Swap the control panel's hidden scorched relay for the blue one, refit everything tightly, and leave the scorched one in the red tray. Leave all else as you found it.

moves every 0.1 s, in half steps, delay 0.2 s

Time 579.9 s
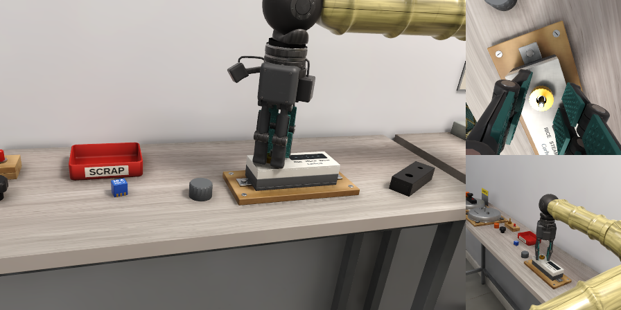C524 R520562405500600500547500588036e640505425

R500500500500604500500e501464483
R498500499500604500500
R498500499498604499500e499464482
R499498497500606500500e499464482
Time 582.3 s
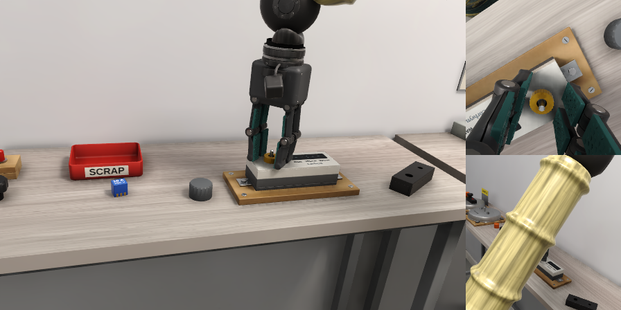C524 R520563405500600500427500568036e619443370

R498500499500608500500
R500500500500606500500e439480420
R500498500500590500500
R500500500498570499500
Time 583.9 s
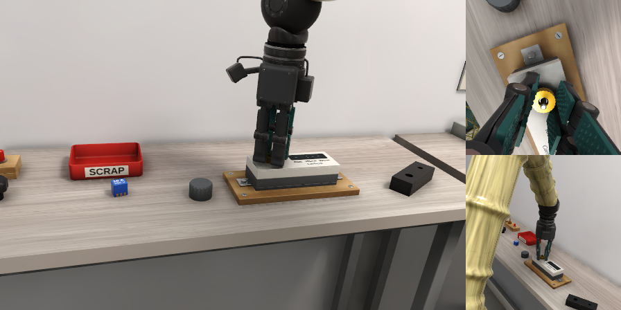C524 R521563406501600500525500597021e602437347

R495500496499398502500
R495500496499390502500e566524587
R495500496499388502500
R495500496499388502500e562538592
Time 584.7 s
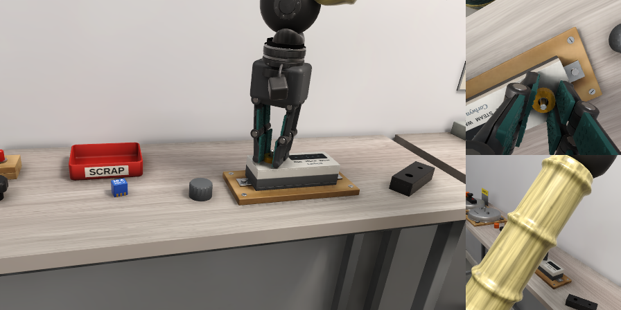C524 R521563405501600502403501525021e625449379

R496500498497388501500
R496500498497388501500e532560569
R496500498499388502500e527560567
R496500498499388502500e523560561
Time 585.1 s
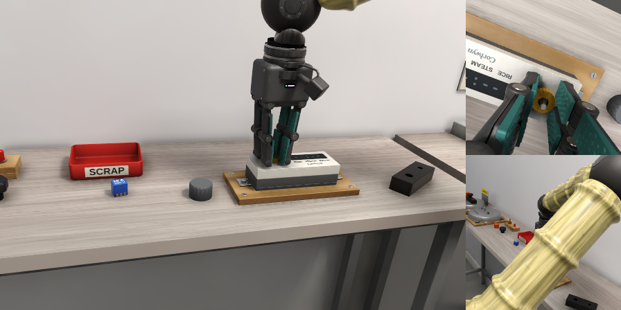C524 R521562405501600501417501444021e633460394

R496500498500388500500
R496500498500388500500e515558549
R496500498500388500500
R496500498499388502500e512556543
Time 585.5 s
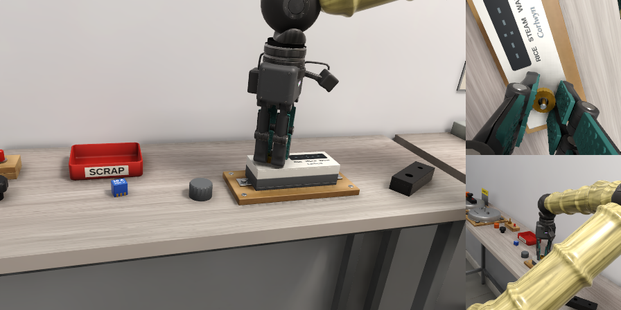C524 R521562405501600501487501401021e637472406

R496500498499388502500e510558542
R496500498500390500500
R496500498500394500500e506550531
R497500497500394500500
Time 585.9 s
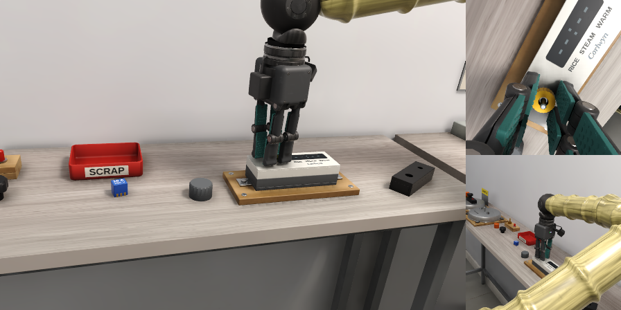C524 R520562405500600501566500424021e639483414

R499500497500392500500e503548528
R499500497498392499500
R498500499498394499500e500544524
R499500497500394500500
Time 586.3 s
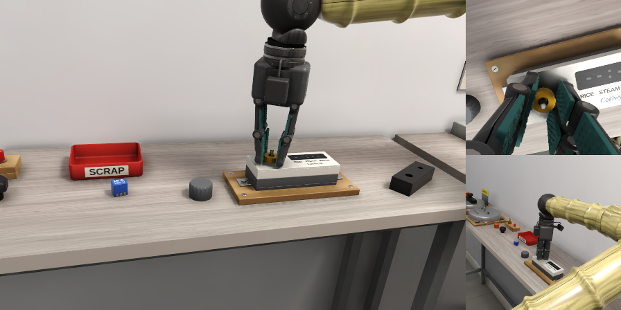C524 R520562405500600501600500495021e640493419

R499500497500394500500e497542521
R499500497500396500500
R498500499500396500500e497540516
R498500499501404498500
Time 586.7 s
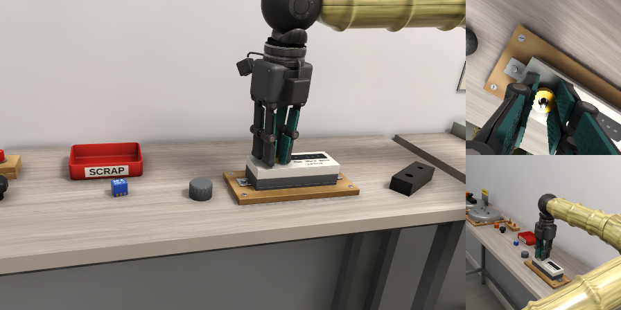C524 R520562405500600500573500569021e640501424

R500500500501418498500e495528511
R500500500500444500500
R500500500500476500500
hold
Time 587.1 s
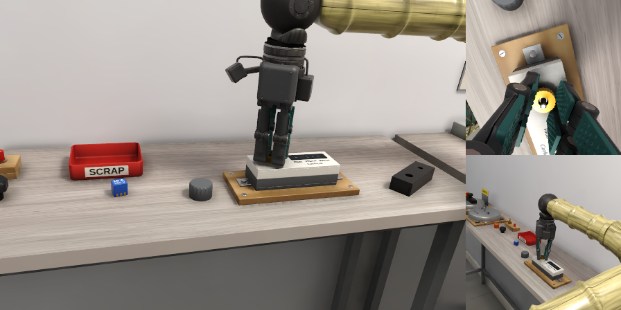C524 R520562405500600500520500598021e640508426

hold
R500500500500500500515
hold
hold
hold
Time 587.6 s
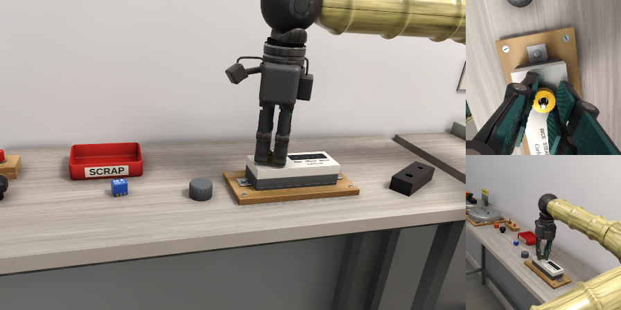C524 R520562405500600500518500598025e640508426

R499500497500506500500
R498500499500530500500
R498498499500556500500e501484494
R498498499500580500500
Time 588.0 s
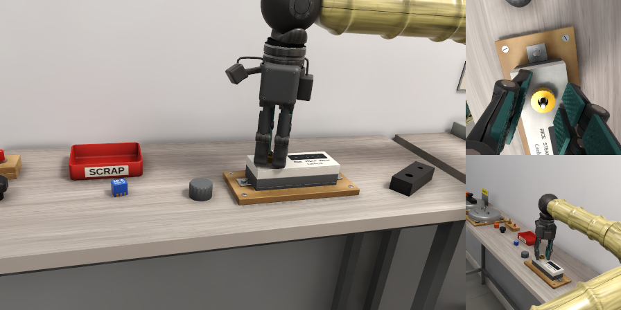C524 R520562405500600500523500597036e640507426

R500498500500596500500e501468487
R501498498500602500500
R499500497500604500500e501464483
R498500499500606500500
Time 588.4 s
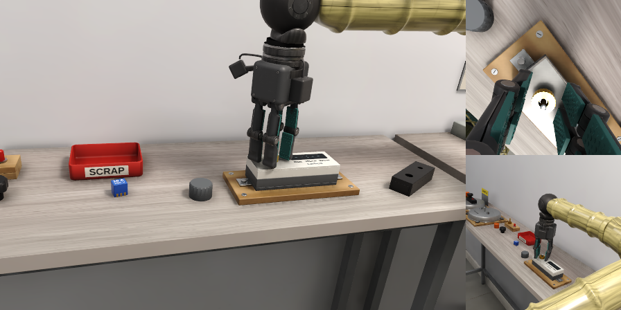C524 R520562405500600500577500564036e640500423

R500500500500606500500e497464481
R500496500500604500500
R500498500500604500500e499460478
R500498500500606500500
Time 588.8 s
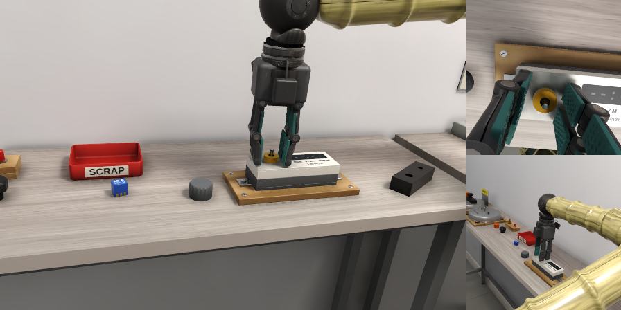C524 R520562405500600500599500489036e640491419

R499500497499604502500e498458475
R499500497500606500500e496458474
R500500500500608500500
R498498499500610500500e491452465
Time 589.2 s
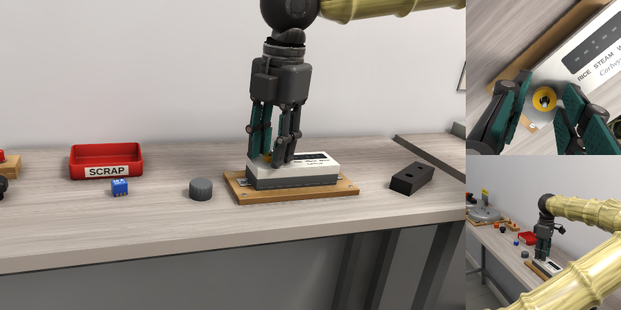C524 R520562405500600500561500420036e639482413

R499496497500610500500
R500500500500608500500e488450459
R498500499500610500500
R498498499499610502500e482448452
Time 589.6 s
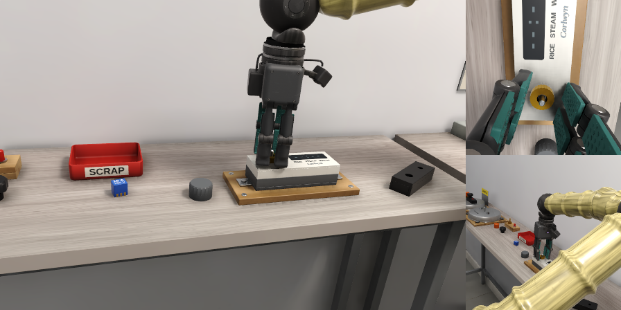C524 R520562405500600500481500402036e637471404

R498498499499610502500
R501500498498610499500e476448445
R499498497498610499500
R498498499500610500500e470450436
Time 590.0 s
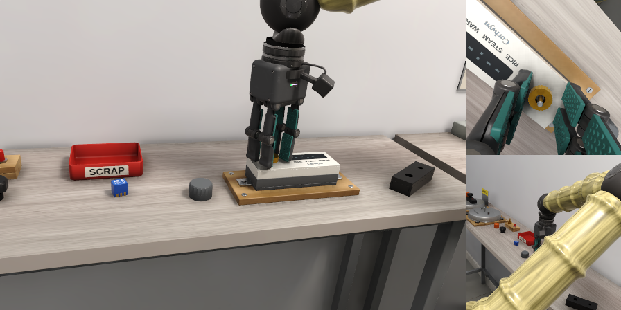C524 R520562405500600500414500450036e632459393

R500498500500608500500
R500500500500608500500e460452429
R498498499500610500500
R499498497500610500500e452460421
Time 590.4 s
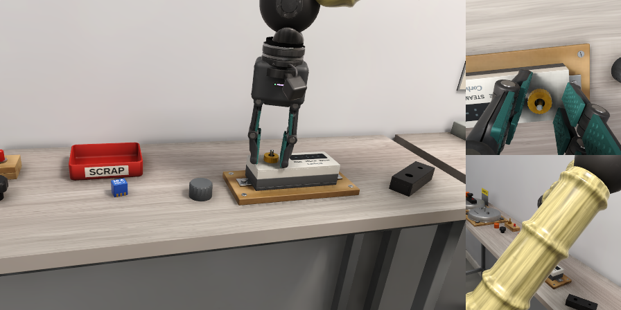C524 R520562405500600500405500531036e624448378

R499500497500610500500
R500500500498608499500e444470420
R500498500498608499500
R500500500500600500500e446482425
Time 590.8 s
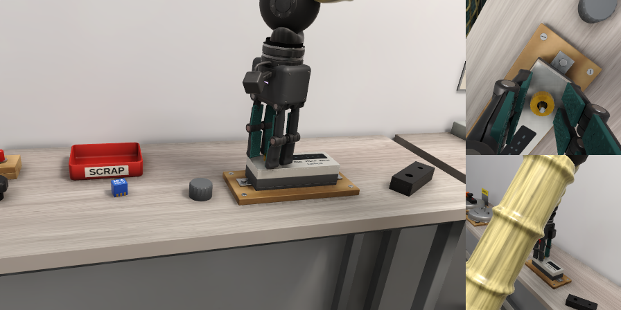C524 R520563405500600500461500592036e612440360

R498500499500582500500
R500500500500554500500
R500500500500522500500
R501500498500504500500
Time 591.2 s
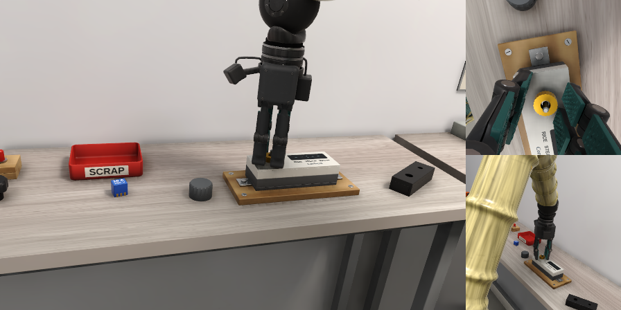C524 R520562405500600500529500596036e601437346

hold
hold
R498498499500498500464
R500500500
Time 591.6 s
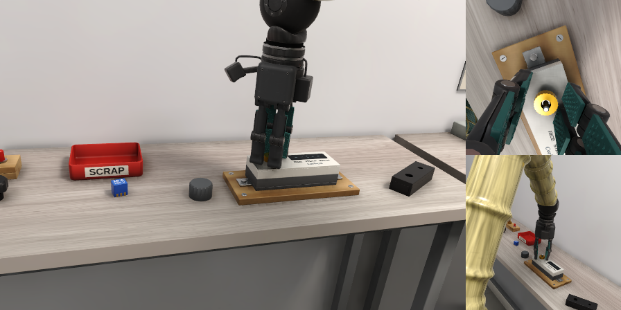C524 R520562405500600500534500594036e601437346

hold
R498500495500500500500
hold
hold
